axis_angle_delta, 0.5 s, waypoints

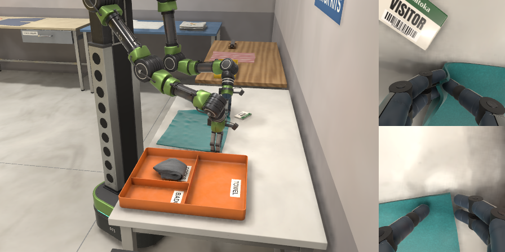R 650 -134 19, 0 0 -100, 33 -95 0, 34, tips 0 -26 146, 12 25 147, -12 25 147. L 498 178 35, 1 0 -100, 44 -90 0, 0, tips 0 9 144, 12 -4 147, -12 -3 146. Base. Camera 1372 -1285 762, -55 72 -43, 80 61 0

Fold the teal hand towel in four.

right position: 0.0 -0.1 -0.4; rotation: -0.88 0.31 -0.35 0.3; gripper: 2.2; thumb: 0.0 0.6 0.0; index: 0.0 -0.7 0.0; middle: 0.0 -0.8 0.0
left position: 0.1 0.0 0.0; thumb: 0.0 -1.9 -1.0; index: 0.0 1.6 -0.9; middle: 0.0 1.5 -0.8
